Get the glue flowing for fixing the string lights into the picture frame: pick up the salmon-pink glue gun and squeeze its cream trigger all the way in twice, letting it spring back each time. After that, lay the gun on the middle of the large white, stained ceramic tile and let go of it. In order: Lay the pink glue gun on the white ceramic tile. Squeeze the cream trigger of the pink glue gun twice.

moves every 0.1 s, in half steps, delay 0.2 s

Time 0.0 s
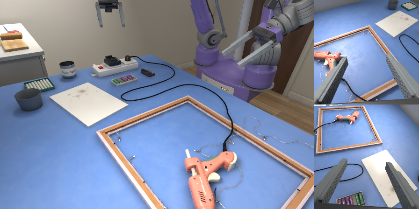C534 R456546469524560424405499469080e542500542 L561552400421559481474496597080e634492510

hold
L498504488502500496500
L493512470505498493500
L488522451507496489500
L485530435507496484500
L484536425507496481500
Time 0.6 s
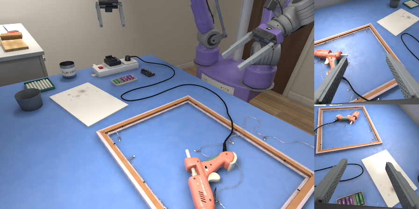C534 R456546469524560424405499469080e542500542 L559555394424563482473495596080e632490503

L484542417509494480500
L482546416509492480500
L484550417507492481500
L483554420505490481500
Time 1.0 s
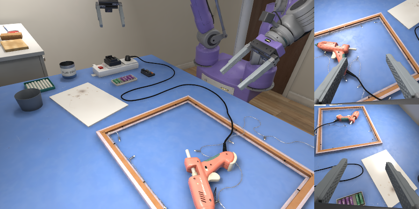C534 R456546469524560424405499469080e542500542 L555564377435574484468492595080e626489482

L483558423503490482500
L483560426503490482500
L484564427502490480500
L485564437500490482500
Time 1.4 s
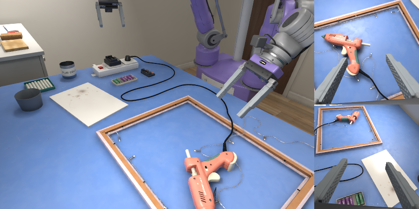C534 R456546469524560424405499469080e542500542 L552576360447583483461494592080e620493464

L485562447500492484500
L489550462500494487500
L492538475500494490500
L494522487
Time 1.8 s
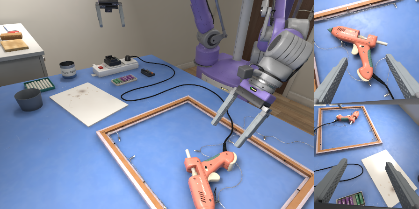C534 R456546469524560424405499469080e542500542 L549589349458589481455498589080e613500451

L498508494
L500500500499500498500
hold
hold
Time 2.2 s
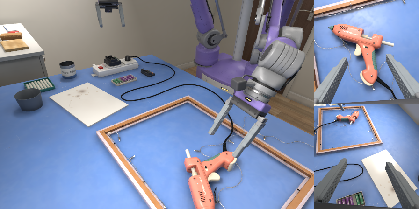C534 R456546469524560424405499469080e542500542 L548592347461590480454500589080e612501448

L499510496
L495526488
L493540485
L493550488
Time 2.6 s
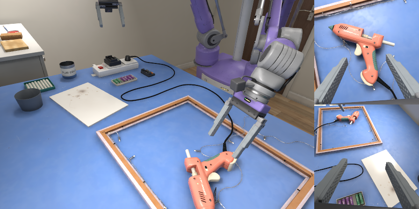C534 R456546469524560424405499469080e542500542 L548594346461590480454500589080e611502447

L492554491
L491556492
L491554495
L492546496
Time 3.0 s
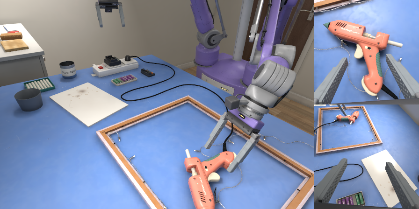C534 R456546469524560424405499469080e542500542 L546606344461590480454500589080e608507441

L495536497
L495530497
L496522498
L497516497
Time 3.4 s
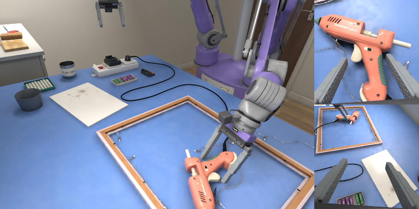C534 R456546469524560424405499469080e542500542 L544614343461590480454500589080e606510437

L499510498
hold
hold
L500500500500500500497
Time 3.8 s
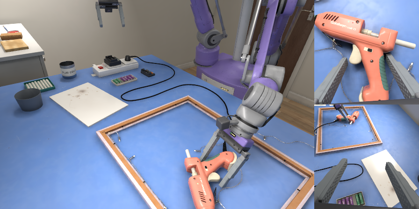C534 R456546469524560424405499469080e542500542 L544617343461590480454500589080e605511436

hold
hold
L500498500500500500497
L500498500500500500497
L500500500500500500497
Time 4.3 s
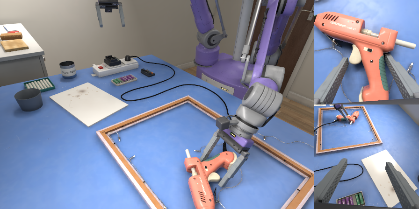C534 R456546469524560424405499469080e542500542 L544617342461590480454500589075e605511436

L500500500500500500497
L500500500500500500497
L502500499500500500497
L502500499500500500497
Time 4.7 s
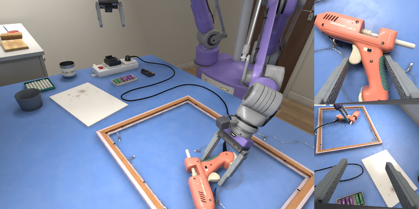C534 R456546469524560424405499469080e542500542 L544617343461590480454500589070e605511436

hold
L500500500500500500497
hold
L500500500500500500497
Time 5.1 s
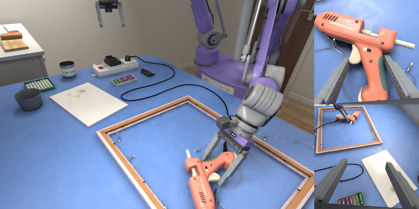C534 R456546469524560424405499469080e542500542 L544617342461590480454500589069e606511436

hold
L498496501
L497478505
L489458512
L475444529500502500500
L457440546498504501500
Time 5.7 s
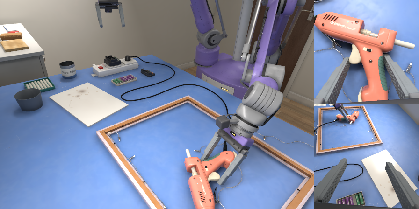C534 R456546469524560424405499469080e542500542 L543614343461590480454500589069e606509439

L443448560498506501500
L435458569500508500500
L432468572500510500500
L429476574500512503500
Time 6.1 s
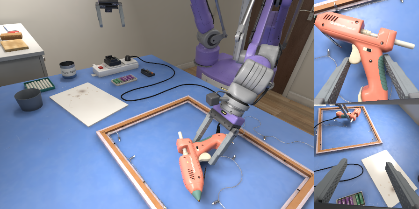C534 R456546469524560424405499469080e542500542 L533603354461590481457500590069e606504447

L428482576500512503500
L429484577498512501500
L429488577498512501500
L429492577500512503497
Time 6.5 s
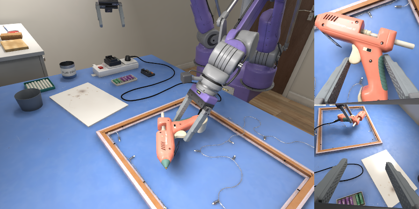C534 R456546469524560424405499469080e542500542 L518598370459590484465500594069e604501454

L428494576501512502500
L426496577501512502500
L427498578500510503500
L429500577500510503500
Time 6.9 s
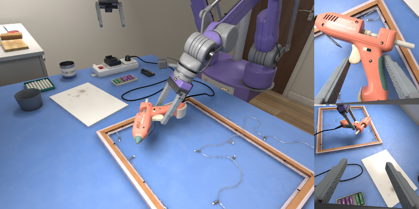C534 R456546469524560424405499469080e542500542 L502596386457589488473500596069e600502458

L429502577501510502500
L428504576500510500500
L428504576498510501500
L429506577500510503500
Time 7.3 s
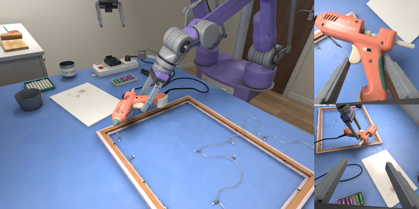C534 R456546469524560424405499469080e542500542 L486597403455589491481500598069e595504460

L429508577501510502500
L429510577500510500500
L430512576498508501500
L430514576500506503500
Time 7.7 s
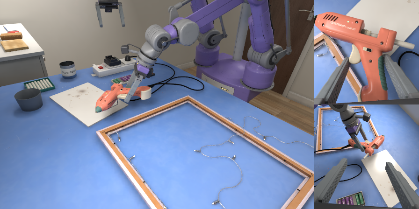C534 R456546469524560424405499469080e542500542 L471599420455589494488500599069e587508463

L429514574501506502500
L431516573
L438516567500504503500
L448516556
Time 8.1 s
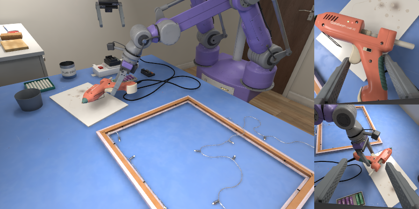C534 R456546469524560424405499469080e542500542 L455602436454589496493500600069e577515466

L461512540
L475508529500500500500
L487502513
hold
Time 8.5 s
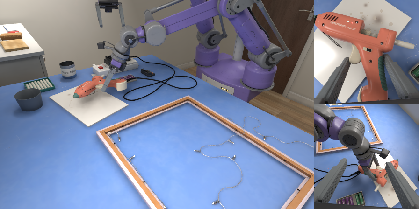C534 R456546469524560424405499469080e542500542 L445606447453588497494500600069e571521469

hold
hold
hold
L501500502500500500490
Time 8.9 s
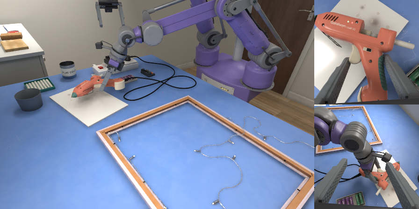C534 R456546469524560424405499469080e542500542 L444606448454589497494500600069e571521469

L501498502500500500490
L500498500500500500490
L500498500500500503490
L500498500500498503490
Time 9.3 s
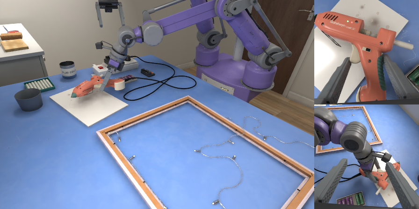C534 R456546469524560424405499469080e542500542 L444606448454589497495500600064e571521469

L502498499500498500490
L500498500500500500490
L500498500500500500490
hold
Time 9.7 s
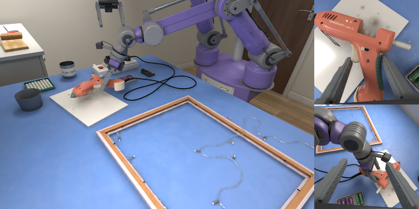C534 R456546469524560424405499469080e542500542 L444606448453588497494500600059e571521469

hold
hold
L500498500500500500490
hold
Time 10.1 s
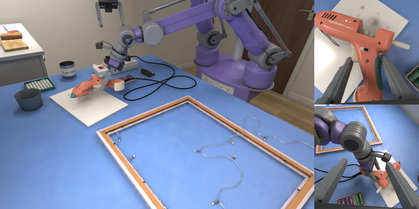C534 R456546469524560424405499469080e542500542 L444606448453588497494500600057e571521469

hold
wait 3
L500500500500500500511
hold
hold
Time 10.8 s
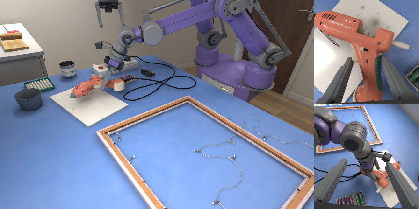C534 R456546469524560424405499469080e542500542 L444606448454589497494500600056e571521469

hold
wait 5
L503496500
hold
L500498500
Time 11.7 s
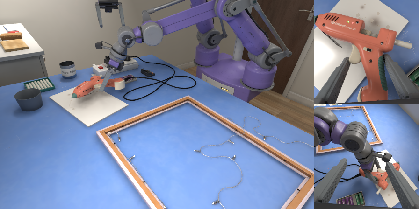C534 R456546469524560424405499469080e542500542 L444606448454589497494500600070e571521469

hold
L500498500498500501490
L501498502498500501490
L501498502500500500490
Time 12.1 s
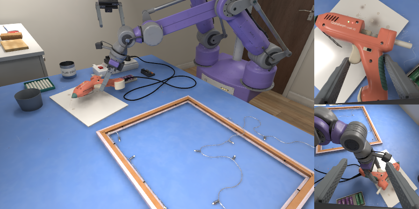C534 R456546469524560424405499469080e542500542 L444606448454589497494501600069e571521469

L500498500500500500490
L500498500500500500490
L500498500501500502490
L500498500501500502490
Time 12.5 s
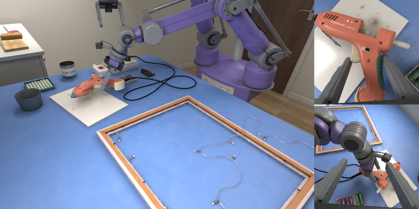C534 R456546469524560424405499469080e542500542 L444606448454589497495501600062e571521469

L502498499500500500490
L500498500500500500490
hold
hold
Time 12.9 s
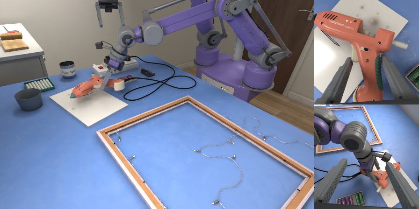C534 R456546469524560424405499469080e542500542 L444606448454589498495500600058e571521469

L503498500498498501490
hold
L500498500500500500500
hold
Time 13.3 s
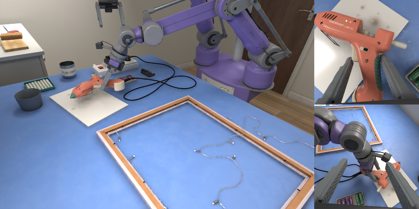C534 R456546469524560424405499469080e542500542 L444606448453588497494501600056e571521469

hold
hold
L501498502500500500511
hold
hold
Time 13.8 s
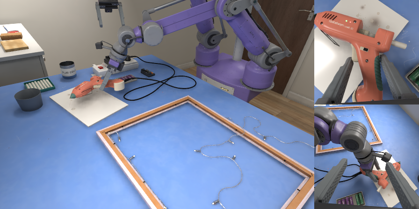C534 R456546469524560424405499469080e542500542 L444606448454589497494500600056e571521469

hold
hold
hold
L490502488
L480504475
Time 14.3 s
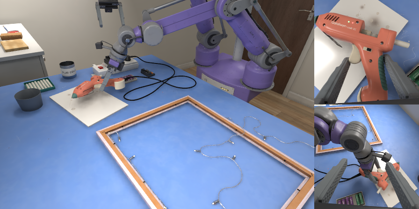C534 R456546469524560424405499469080e542500542 L444606448454589497494500600070e571521469

L473508465
L472512466500498503500
L473518468
L477524472
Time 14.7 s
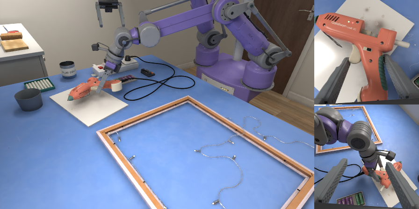C534 R456546469524560424405499469080e542500542 L440608442454589497494500600070e566528466

L485526482
L492524491
L497516497
L500510500
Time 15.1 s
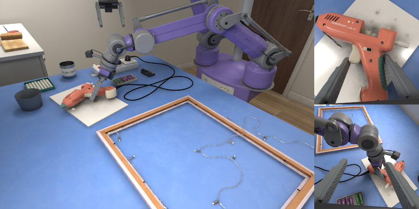C534 R456546469524560424405499469080e542500542 L435612438453588497494500600070e563534464

hold
hold
hold
L500502500500500500511
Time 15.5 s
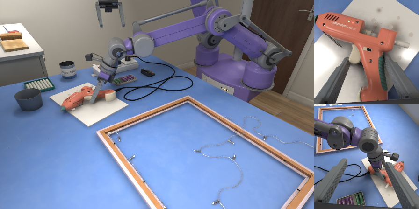C534 R456546469524560424405499469080e542500542 L435615437453588497494500600069e562535464

hold
hold
hold
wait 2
L502490499
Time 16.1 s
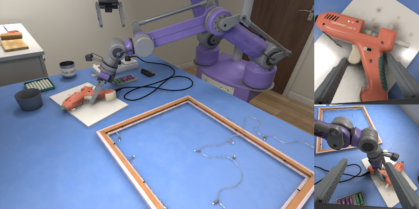C534 R456546469524560424405499469080e542500542 L435615437453588497494500600080e562535464

L507472499
L513448500
L517424502
L523412502
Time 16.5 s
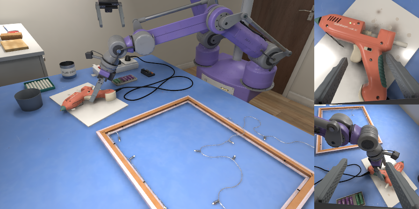C534 R456546469524560424405499469080e542500542 L436609437453588497494500600080e564532465

L525408502
L525408502
L525408502
L523418502
